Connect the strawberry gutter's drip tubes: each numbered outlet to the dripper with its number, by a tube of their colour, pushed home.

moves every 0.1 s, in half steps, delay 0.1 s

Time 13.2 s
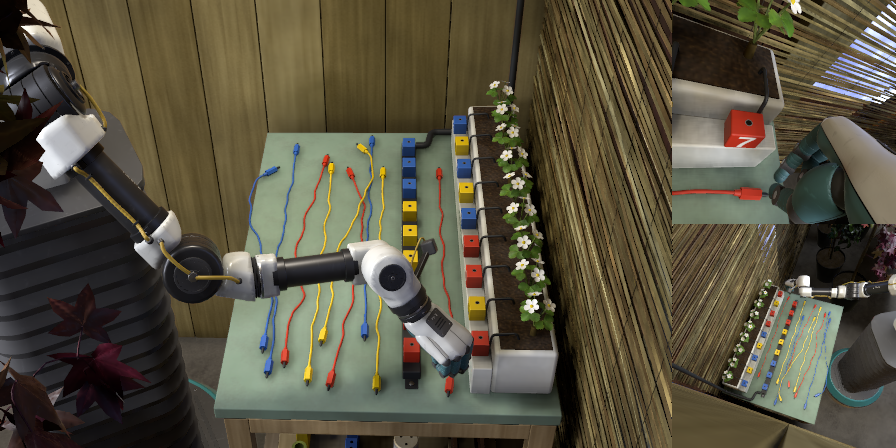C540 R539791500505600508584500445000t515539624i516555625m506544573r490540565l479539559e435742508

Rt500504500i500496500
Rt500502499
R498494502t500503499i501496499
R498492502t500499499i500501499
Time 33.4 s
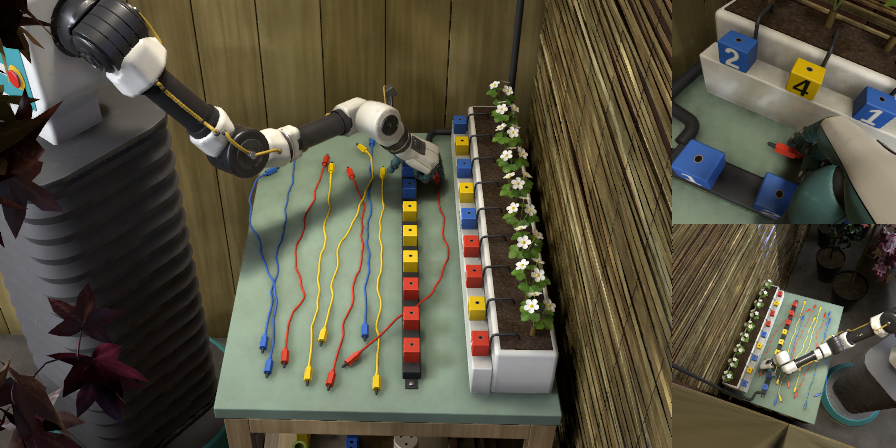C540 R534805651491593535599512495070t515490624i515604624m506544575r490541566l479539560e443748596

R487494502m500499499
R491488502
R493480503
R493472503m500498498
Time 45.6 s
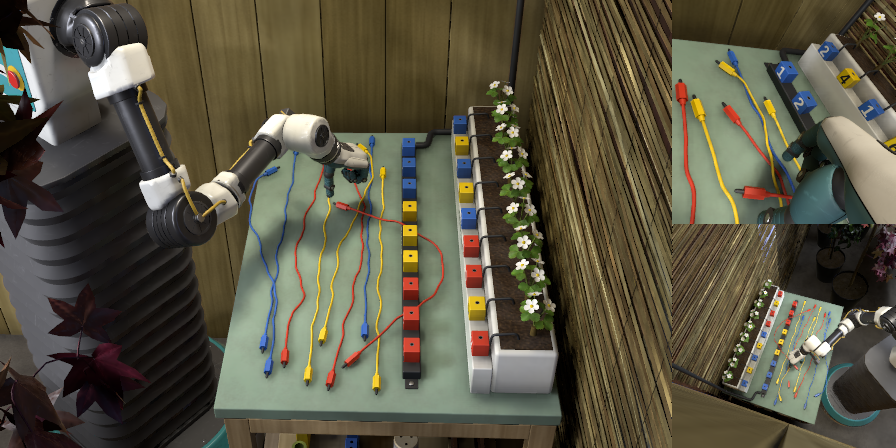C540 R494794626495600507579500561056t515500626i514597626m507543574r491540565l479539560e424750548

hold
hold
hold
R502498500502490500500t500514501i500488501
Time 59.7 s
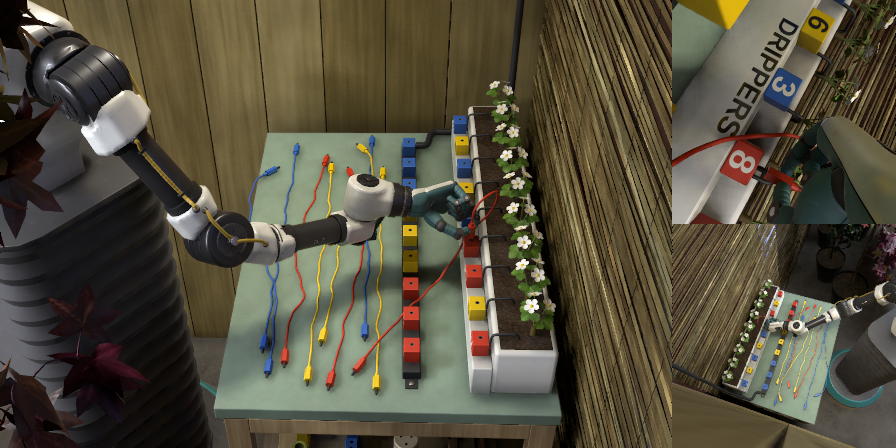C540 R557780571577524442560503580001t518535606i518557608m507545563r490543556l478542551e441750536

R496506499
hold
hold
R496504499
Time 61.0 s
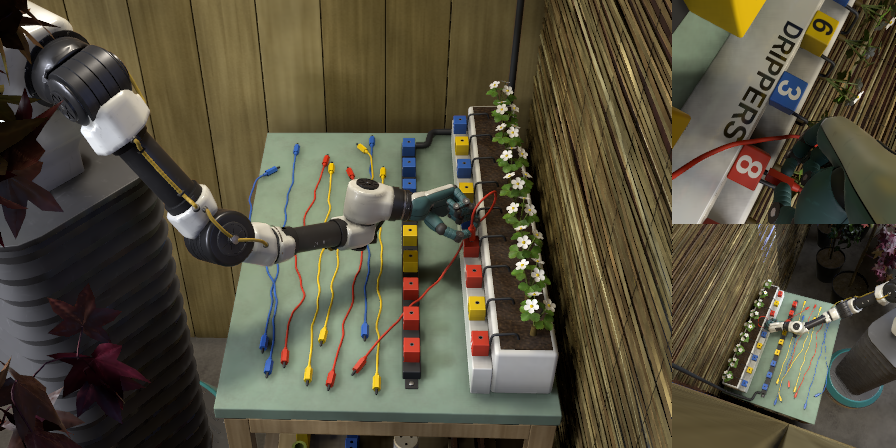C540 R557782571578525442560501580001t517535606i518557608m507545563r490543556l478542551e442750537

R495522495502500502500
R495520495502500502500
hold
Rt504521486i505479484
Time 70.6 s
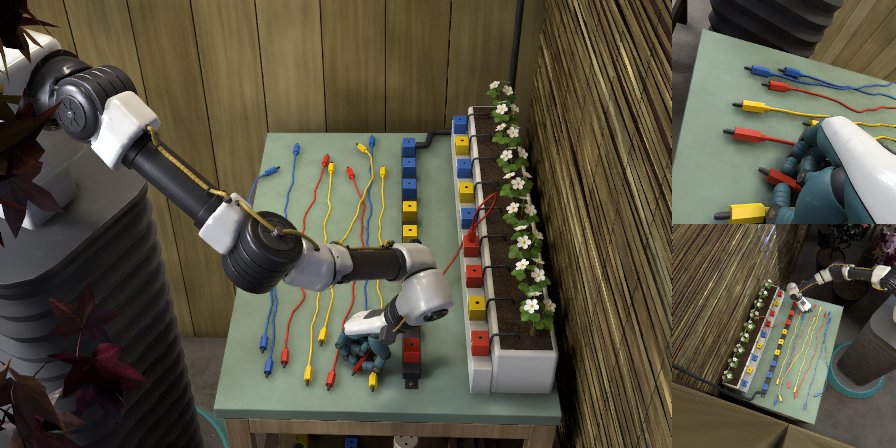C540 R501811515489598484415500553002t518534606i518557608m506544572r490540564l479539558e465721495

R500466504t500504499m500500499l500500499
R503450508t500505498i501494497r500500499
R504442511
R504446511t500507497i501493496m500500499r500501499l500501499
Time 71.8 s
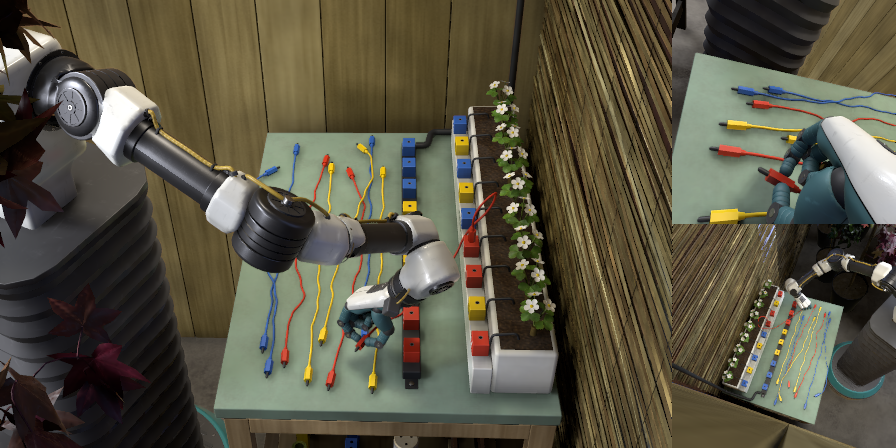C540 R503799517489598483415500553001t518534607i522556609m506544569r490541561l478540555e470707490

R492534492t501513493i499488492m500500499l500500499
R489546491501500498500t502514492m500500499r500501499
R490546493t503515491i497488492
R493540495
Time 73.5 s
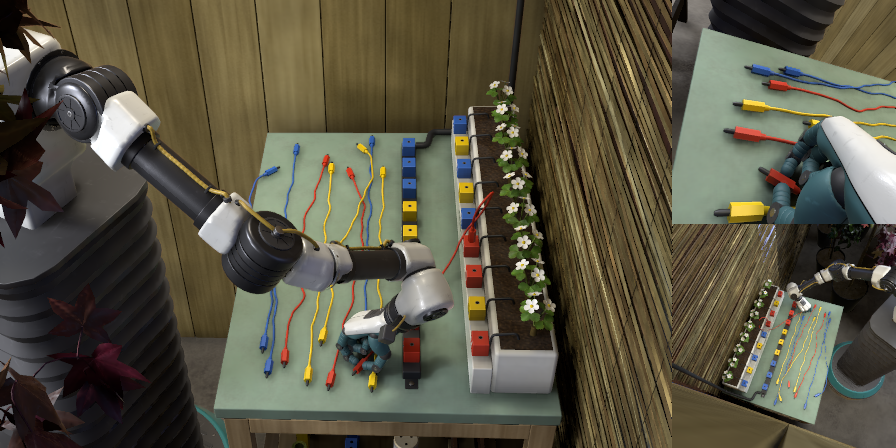C540 R501812515490598483415500553001t518534606i518558607m506543568r490542561l479540555e465721495

Rt500493501m500501504l500500503
Rt500496500r500500502
Ri500499500l500500501
Rt499499499i500499500m500500501r500499501
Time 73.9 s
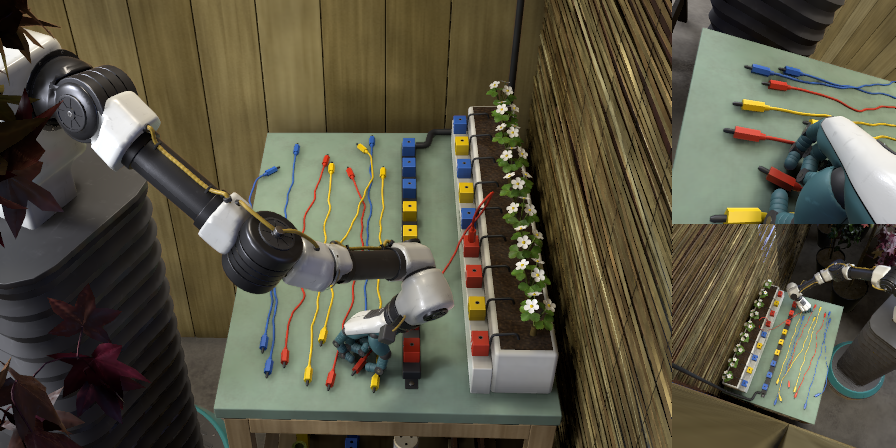C540 R501812515490598484415500553013t518527607i517566608m506543574r490541565l479539559e465721495

Rr500499501
hold
hold
Rt500504500i500495500
hold
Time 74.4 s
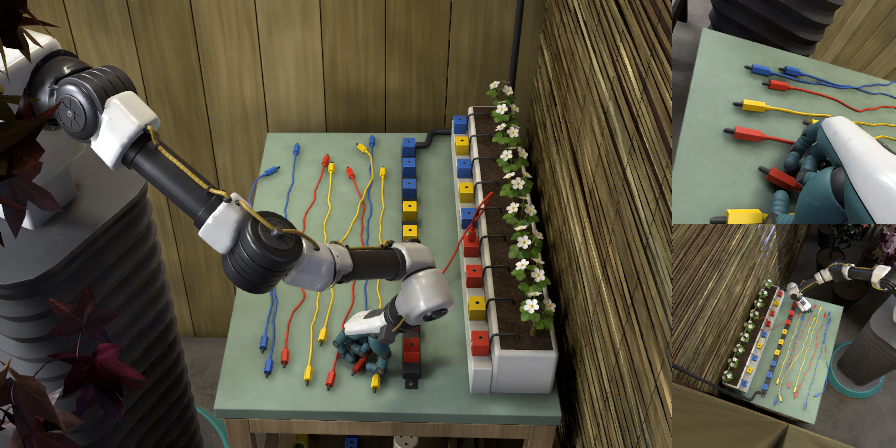C540 R501812515490598484415500553011t517528606i518564608m506543574r490540566l479539560e465721495

Ri501495500
Rt501503500i501495500
Rt500503500i500495500
Rt500503501i500495500
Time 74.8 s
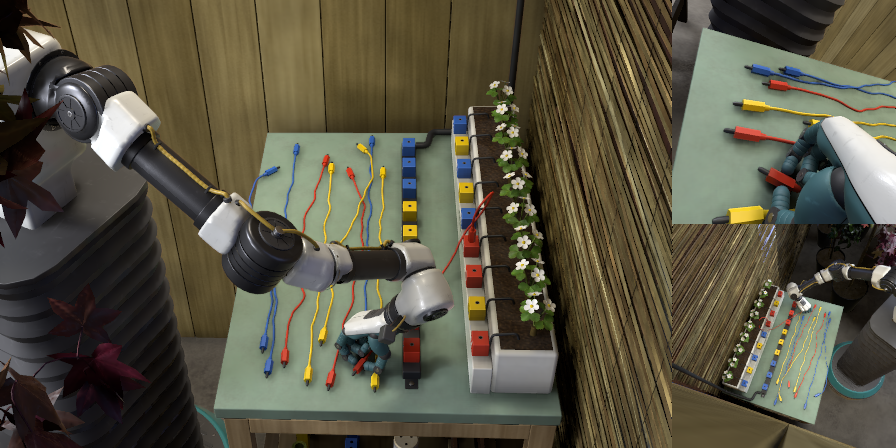C540 R501812515490598484415500553004t518532606i518558608m506543574r490540566l479539560e465721495

Rt500501500i500498499
Rt500504498i501495497m500500499r500500499l500500499
Ri501495497m500500498r500500498l500500498
R497492501m500500498
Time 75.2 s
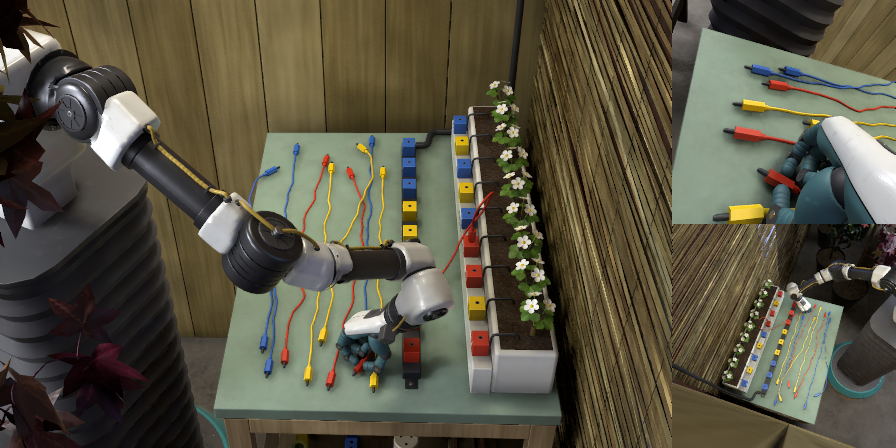C540 R501812515490598483415500553002t518533606i519556608m506543573r490540565l479539559e465721495

R497486503t500504498i501494498m500500498
R498474504t500505497i501494497m500500498r500500499l500501499
R499462506t500506497i501493496r500501498l500501498
R503448508
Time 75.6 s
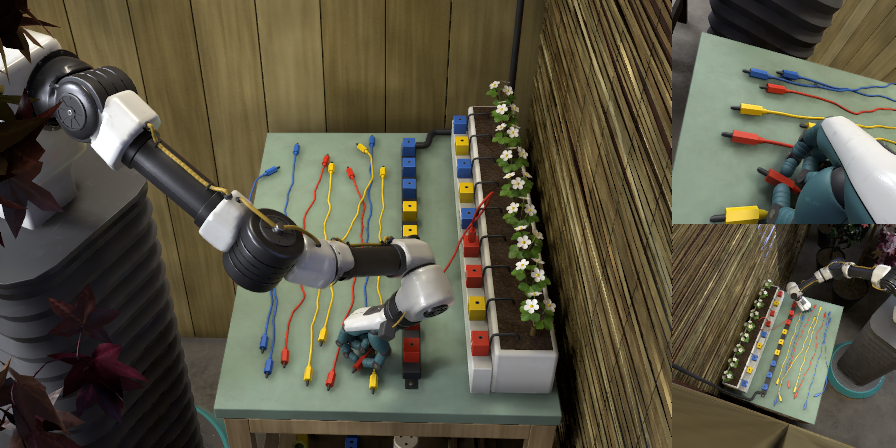C540 R501808515490598483415500553002t518534607i518556608m506543571r490541563l478540557e467716492

R504442511t501507496i502492495m500500499
R504448511
R500464509t501508496i502491495m500500499r500500499
R499480506
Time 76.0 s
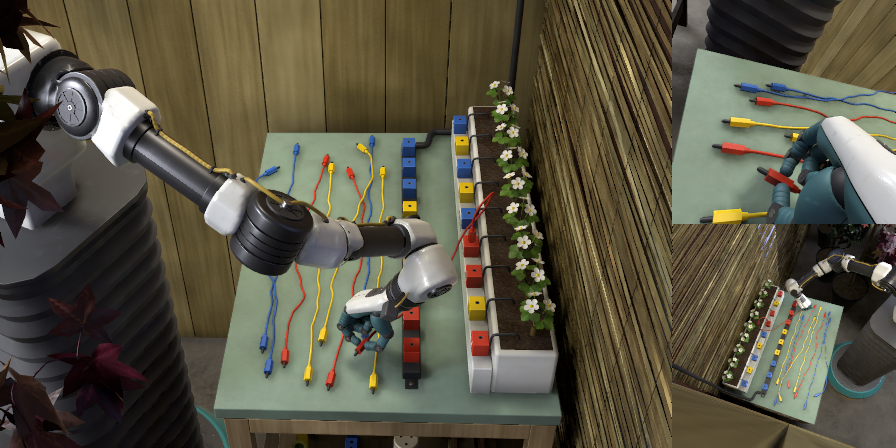C540 R502799517490598483415501553001t518534607i519556608m506543570r490541562l478540556e471706490

Rt500509495i501490494m500500499l501500499
hold
Rt501511494i502489493m500500499
hold
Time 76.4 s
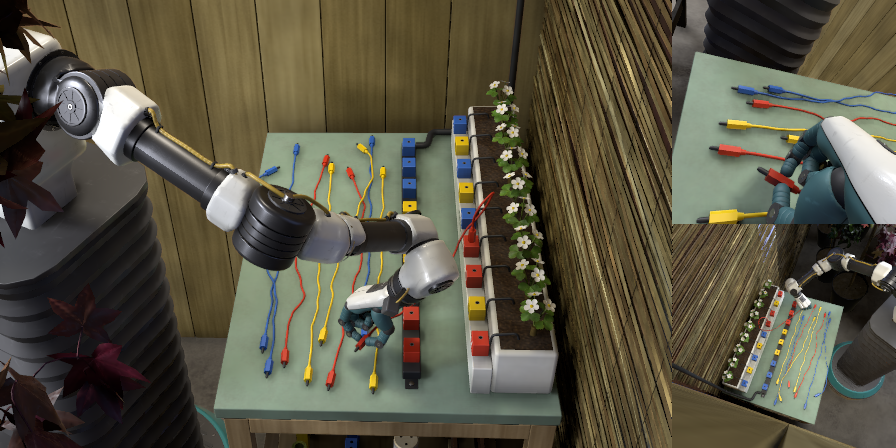C540 R503798517490598483415500553001t518534607i519556608m506544569r490541561l479540555e471705490

Rt501512493i503488492m500500499r499500499l500500499
hold
R495496502t501513493i503487492m500501499
hold
Rt501514492i503486491m500500499r500501499
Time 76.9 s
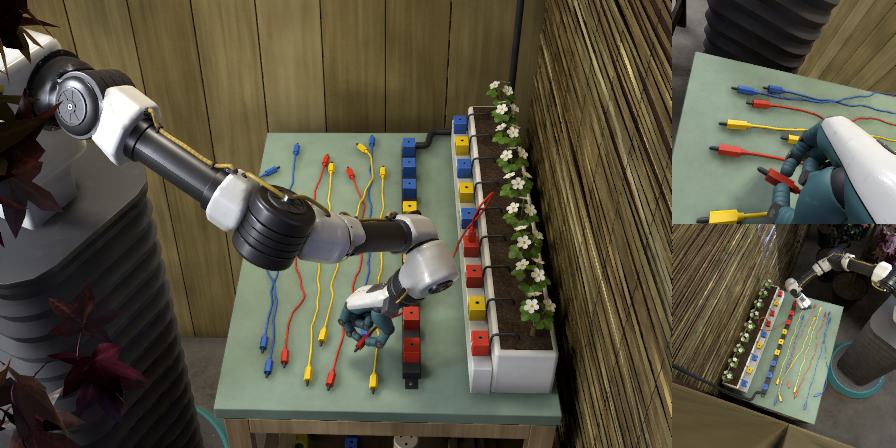C540 R502799517490598483415500553002t518534607i518556608m506544567r490541560l478540554e471705490

R497494501
Rt501516491i503485490m500500499r500501499l500501499
hold
Rt501517490i503484489m500500499r500500499
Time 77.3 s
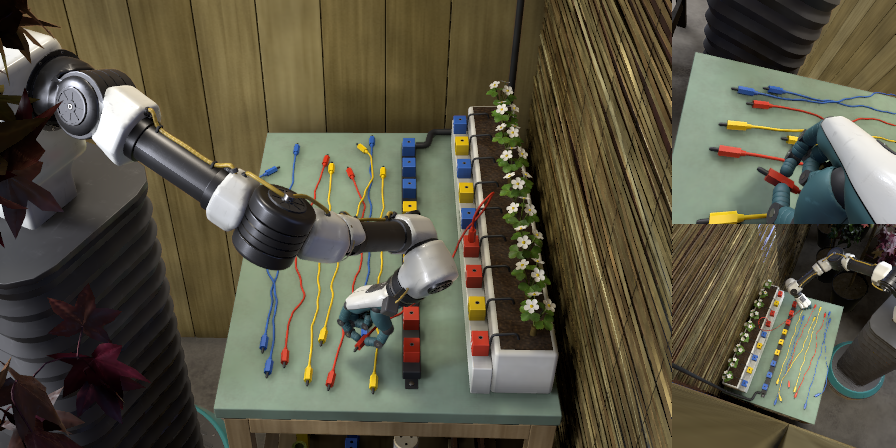C540 R502798517490598483415500553002t518534607i519556608m507544566r490542559l478541554e471704490

hold
Rt502518489i503483488m500500499l501500499
hold
Rt502519488i504482487r500501499
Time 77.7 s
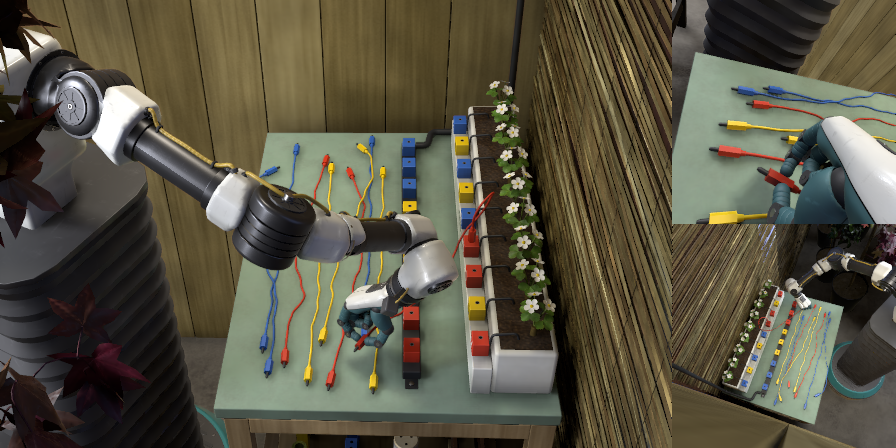C540 R502798517490598483415500553001t518534607i519556608m507544565r490542558l478541553e471704490

hold
Rt502520487i504481486m500500499l500500499
hold
Rt503521486i505480485m500501499r500500499
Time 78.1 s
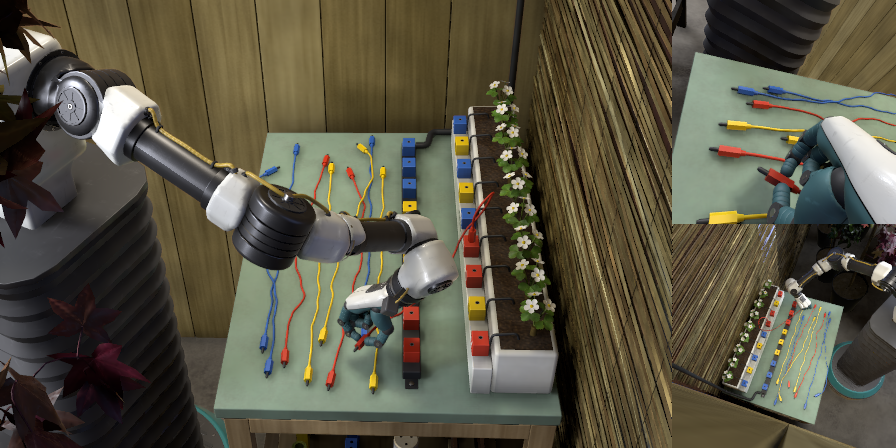C540 R502798517490598483415500553001t518534607i519556608m507544565r490543558l478541552e471704490

R497492503493502497500
R498490504482506492500
R501484507467510486500t502522485i505479484m500500499r500501499l500501499
R502482512455516478500
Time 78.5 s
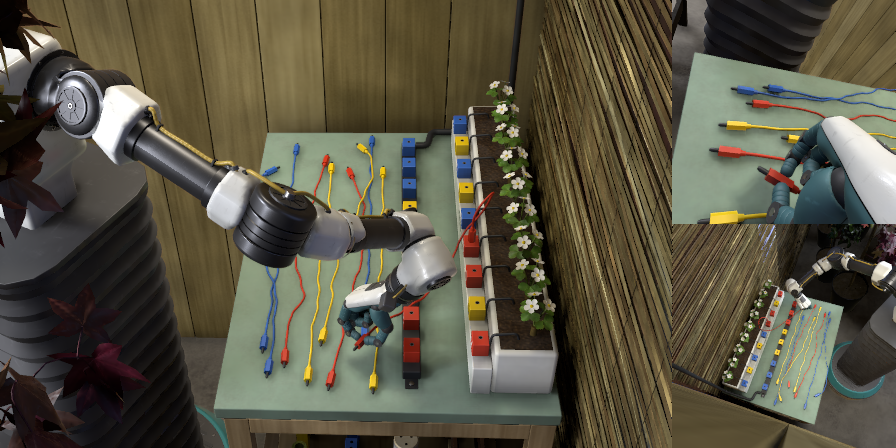C540 R503798517493597476417507555002t518534607i519556608m507545564r490542557l478541552e472701490

R502480516450520469500
R502482516450520465500
R505482518453522462500
R507484518457522457500
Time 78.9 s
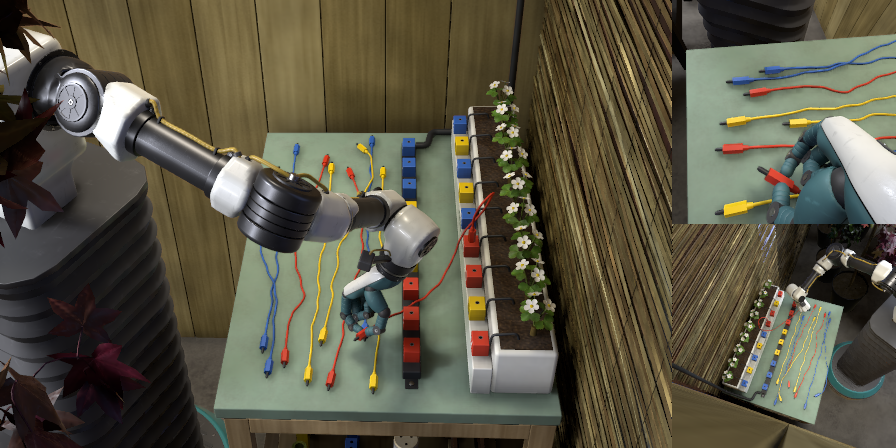C540 R504794519506583445429542556002t518534607i519556608m507545563r490543556l478542551e473699490

R506486520462522453500
R506486520465522450500
R508486521469522445500
R511486520475518441500
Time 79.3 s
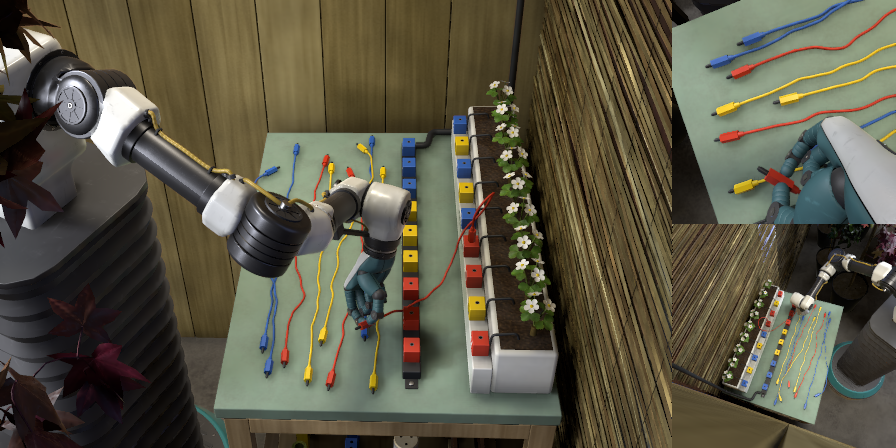C540 R506791522519562424456575550002t518534607i519556608m507545563r490543556l478542551e466715489

R511486520483516440500
R511486520488514438500
R513486521493512436500
R514488519500510435500
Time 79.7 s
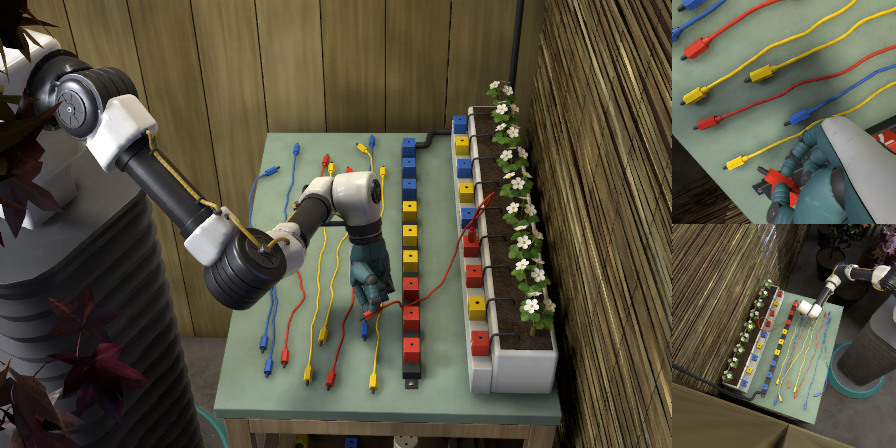C540 R509788525532543415497590544002t518534607i519556608m507545563r490543556l478542551e454732492

R515488520506506435500
R515490520513504436500
R516490518518500438500
R519492517524496441500
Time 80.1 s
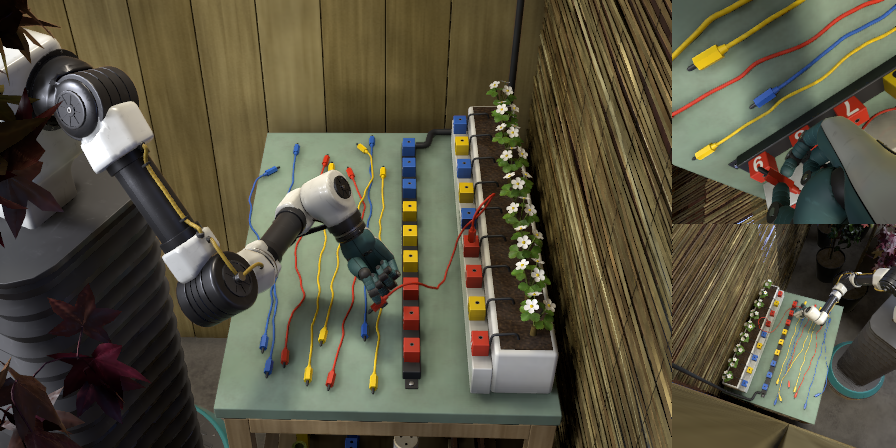C540 R513786529543532416537579549002t518534607i519556608m507545563r490543556l478542551e443741492

R521492516529490443500
R521494516534486447500
R521494511539484451500
R524496510542480455500
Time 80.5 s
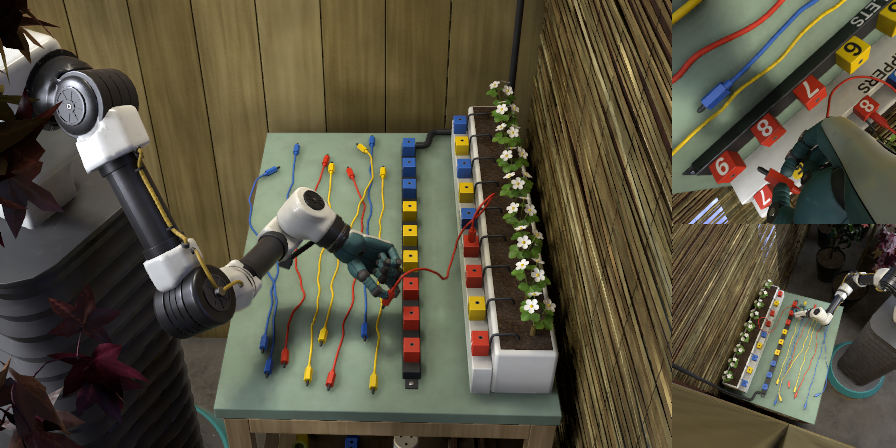C540 R518785533560530426558548566002t518534607i519556608m507545563r490543556l478542551e437739486

R525498507544476460500
R524500506545474467500
R518502504536478477500
R512502503527482483500
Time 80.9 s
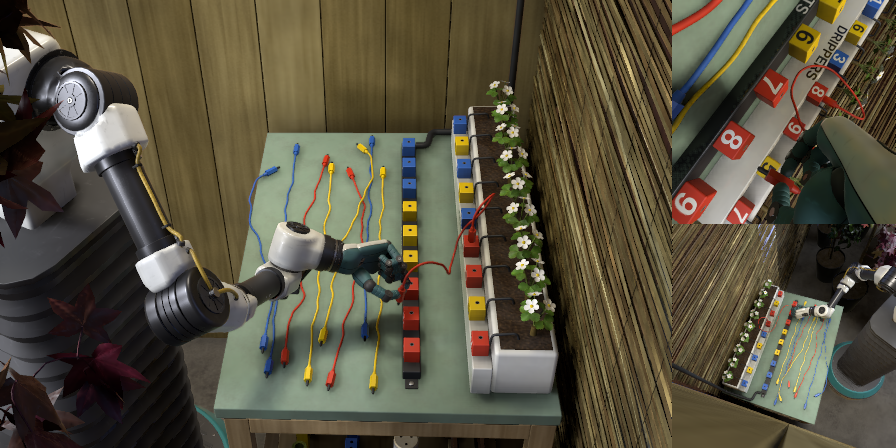C540 R523785534578532446554510583002t518534607i519556608m507545563r490543556l478542551e439730477

R507500503515490491500
hold
Rt502523484i505478484
hold
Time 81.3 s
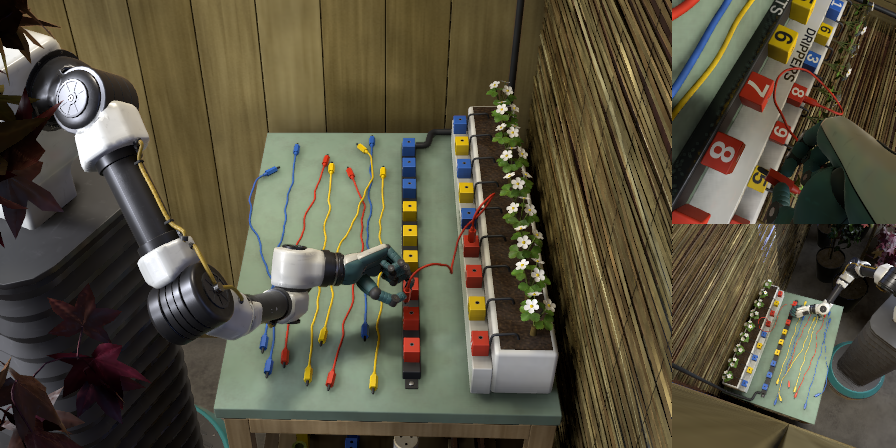C540 R525786535582532454549500587002t518534607i519556608m507545563r490543556l478542551e440728476

hold
hold
hold
R501498503
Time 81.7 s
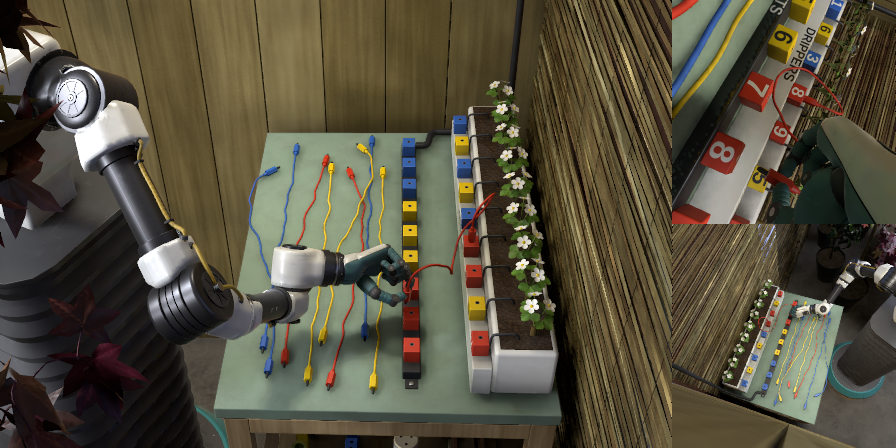C540 R525786535582532453549500587001t518534607i519556609m507545563r490543556l478542551e440728476

hold
hold
hold
hold
hold
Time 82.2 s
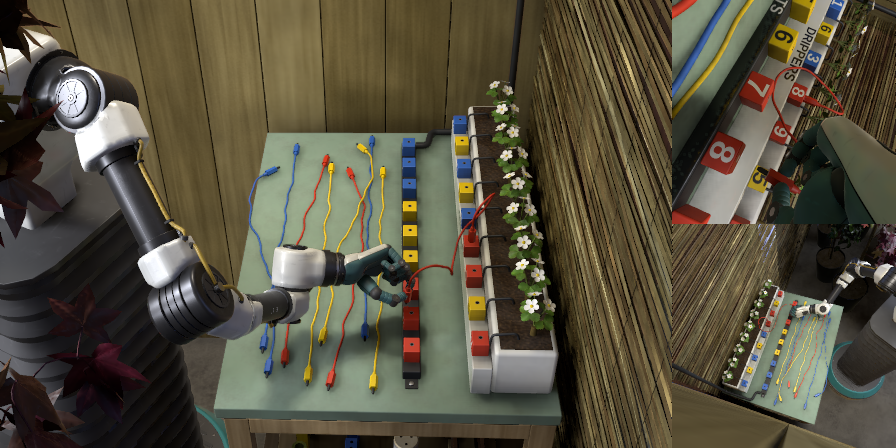C540 R525786535582532453549500587001t518534607i519556609m507545563r490543556l478542551e441729476

R501498503
R505502504496500498500
R507508505494500499500
R508514506492500499500
R507518503492500499500
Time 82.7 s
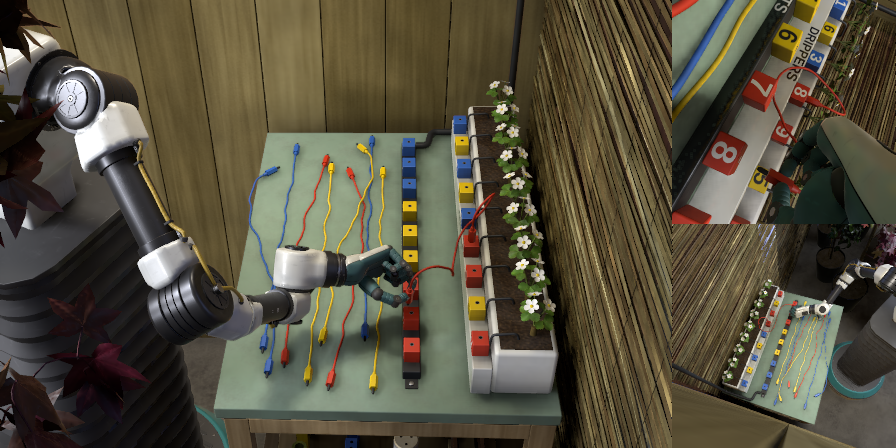C540 R526787535582531452549502587001t518534607i519556609m507545563r490543556l478542551e439731478

R505520504
R501520503
R498514504
R497512503
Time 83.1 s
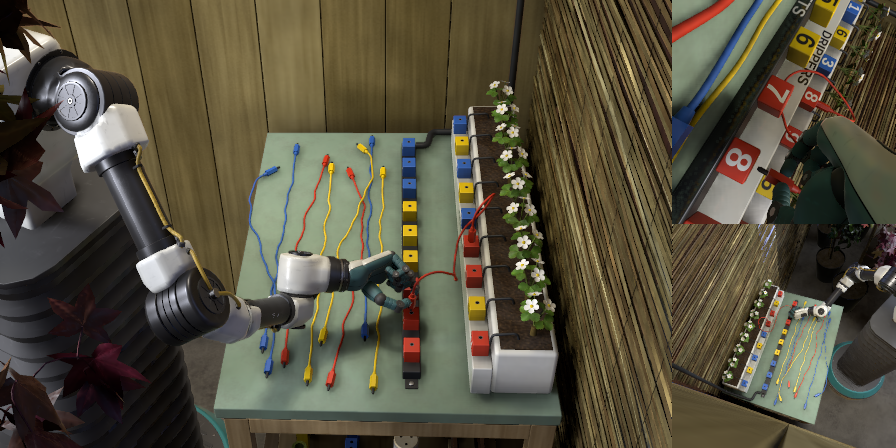C540 R527792535583529451550504587001t518534607i519556609m507545563r490543556l478542551e437735481

hold
R497506503
hold
Rt502522485i505477481
